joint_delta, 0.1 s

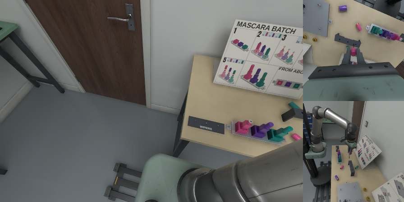R joints 52 23 8 80 -3 77 -68, 413 -391 1084, 0 0 -100, -40 92 0, 17. Torso joints 461. Base. Camera -1 169 1458, 51 14 -85, 27 -96 0

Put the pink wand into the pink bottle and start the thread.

R516418544619500465298494 B500500500
